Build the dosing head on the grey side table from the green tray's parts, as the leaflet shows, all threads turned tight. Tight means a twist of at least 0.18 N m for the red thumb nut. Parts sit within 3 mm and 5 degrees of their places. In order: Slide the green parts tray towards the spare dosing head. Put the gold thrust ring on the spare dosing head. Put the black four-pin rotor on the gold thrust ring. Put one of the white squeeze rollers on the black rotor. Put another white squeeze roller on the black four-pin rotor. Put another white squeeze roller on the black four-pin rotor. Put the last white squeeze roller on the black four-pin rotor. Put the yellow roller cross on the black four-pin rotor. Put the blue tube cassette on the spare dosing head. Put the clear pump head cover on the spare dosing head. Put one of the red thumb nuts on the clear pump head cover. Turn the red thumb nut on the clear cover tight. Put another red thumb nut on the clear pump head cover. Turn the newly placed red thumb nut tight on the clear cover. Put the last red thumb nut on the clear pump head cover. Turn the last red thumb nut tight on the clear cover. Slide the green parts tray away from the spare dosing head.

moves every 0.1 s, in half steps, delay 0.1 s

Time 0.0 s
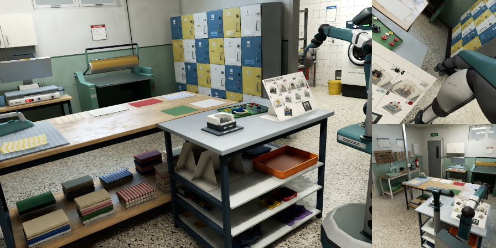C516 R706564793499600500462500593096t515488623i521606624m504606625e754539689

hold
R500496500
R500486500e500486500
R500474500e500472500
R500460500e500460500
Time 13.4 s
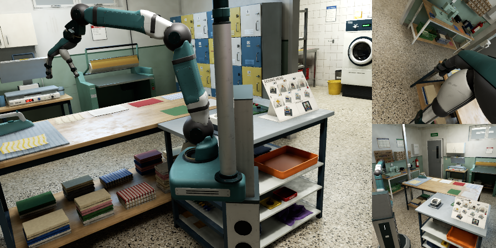C516 R378526550500600499402500522096t515488623i521606624m504606625e493500529

B570494412
B571494413
B571493411
B571493411
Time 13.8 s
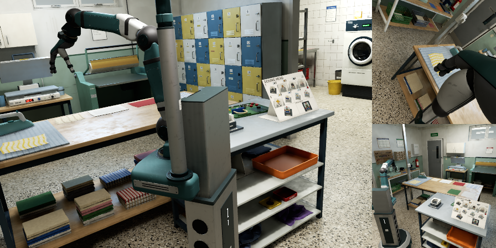C516 R362526595500600499411500546096t515488623i521606624m504606625e468500545

B571493412
B571494413
B570494413
B569494414
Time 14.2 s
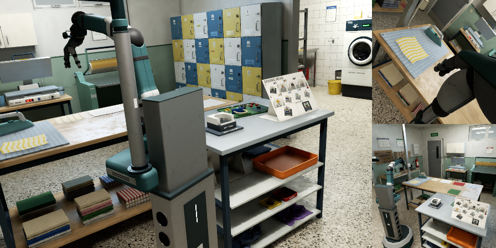C516 R358526644500600500426500568096t515488623i521606624m504606625e447500568

B568494415
B566494418
B565494420
B563494423
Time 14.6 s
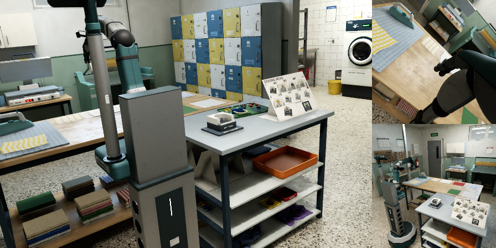C516 R366526690500600500446500584096t515488623i521606624m504606625e433500594

B561495427
B558495431
B556496434
B553496437
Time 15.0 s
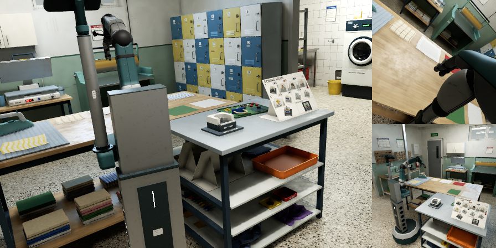C516 R383526728499600500466500594096t515488623i521606624m504606625e427500619

B550497441
B547497445
R500500498 B544497450
B541498454
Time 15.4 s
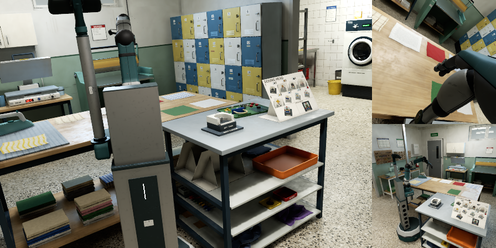C516 R403526755499600500484500599096t515488623i521606624m504606625e426500642

B537498460
B533499464
B529499468
R500498498 B526499473
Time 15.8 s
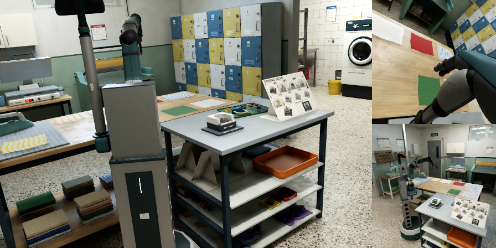C516 R420526773499600500497500600096t515488623i521606624m504606625e428500658

B522499477
B518500482
R498500498 B513500486
B509500489
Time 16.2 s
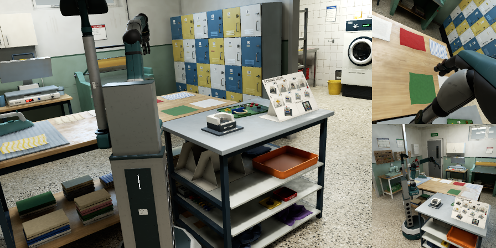C516 R430526782499600500504500600096t515488623i521606624m504606625e430500668

B505500493
hold
hold
hold
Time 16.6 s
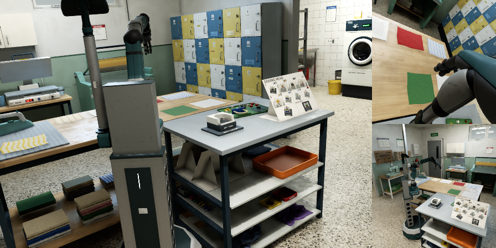C516 R432526784499600500506500600096t515488623i521606624m504606625e431500670

hold
hold
hold
hold
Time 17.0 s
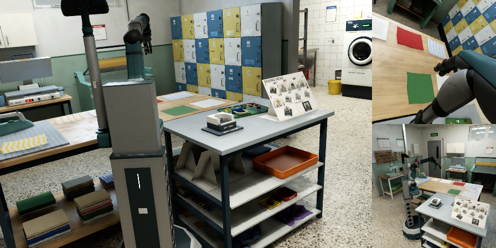C516 R432526784499600500506500600096t515488623i521606624m504606625e431500670

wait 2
Ri499500500m500495500
Ri497500500m500471496
Ri495500500m501447477
Ri495500500m502448460
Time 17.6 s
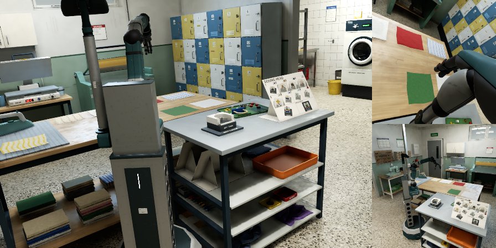C516 R433526784499600500506500600096t515488623i520606624m504596625e431500670

Rm502469456
Rm501489471
hold
hold
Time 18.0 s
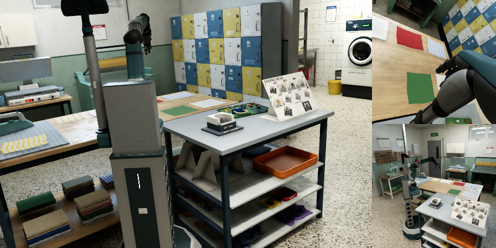C516 R433526784499600500506500600072t515488623i515605624m506544578e431500670

hold
hold
R502502502t500501501i500498501
R510512508500504502500t500511501i500483499
R522526514500508502500
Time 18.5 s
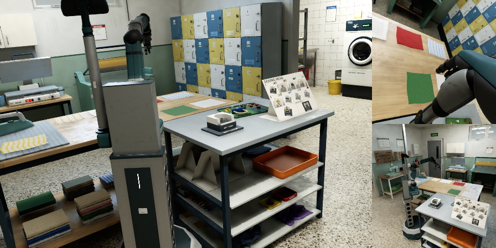C516 R433526784499600500506500600070t515488623i515604624m506543575e431500670

R536542524502512504500t500513501i500487495
R548556530502516504500i501487483
R558568536502520506500i501489485
R568574540502522506500t500501497i501491489
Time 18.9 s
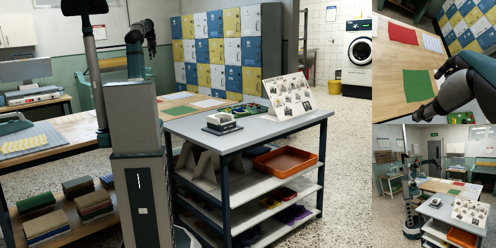C516 R440536789496600501516500599043t515503626i516579614m506543575e432501673

R576578539504522506500t500505493i500498497
R578578535504524506500t500510486i500496500
R580578531504524506500t500511484
R582578531504522506500t500510488
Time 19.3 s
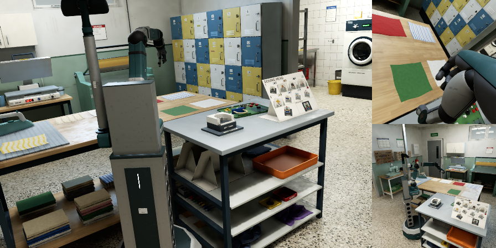C516 R455552797492600504532499595032t516512615i516574608m506543575e435502679

R584578529504522506500t500503498
R586578527504522506500t500504501i501494498m500500498
R586576523504522506500t501503499i500500499m501500500
R586576521504522506500t501500497i500501500
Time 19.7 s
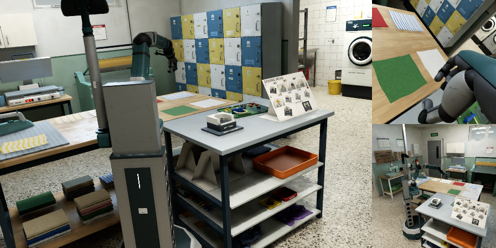C516 R471568804488599508547499588023t516518609i517569607m506543574e440506688

R588576517506522504500m500500501
R590576515506522504500t500502498i500498500
R590574511506522504500t500508498i501493498m500500497
R590574509504522504500t501512497i502489496
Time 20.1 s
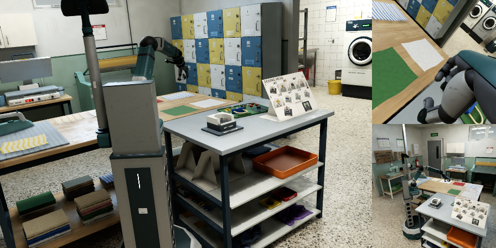C516 R489584808486598513561498579022t517520606i517570607m506543574e447511697

R590574507504522504500t500500501i499503501m500500501
R592574505506522504500i499507502m500500502
R592572503506522504500
R592572499506522504500
